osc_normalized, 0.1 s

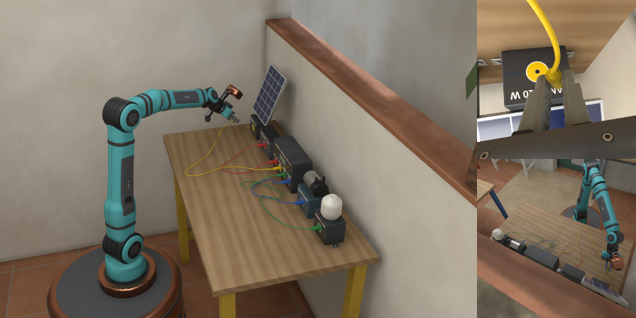R 746 360 97, 69 11 -71, -15 99 0, 13. Camera -124 -1748 1248, 33 79 -52, 92 -39 0

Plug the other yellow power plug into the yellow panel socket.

[0.039, -0.023, -0.003, -0.003, -0.002, -0.095, 0.99]
